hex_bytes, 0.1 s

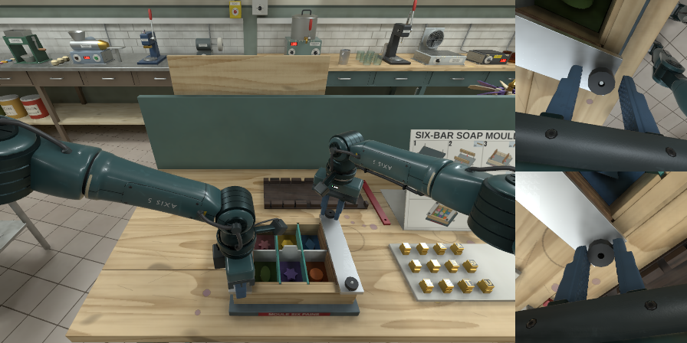R 199 492 488, 0 100 0, -87 0 50, 26. L -38 495 290, -1 100 0, 17 0 -98, 40. Base. Head 0 36. Camera 594, 0 59 81, 100 0 0

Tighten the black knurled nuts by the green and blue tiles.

8007FE80B800800800FD87FF801805800800800A2A800800800800800
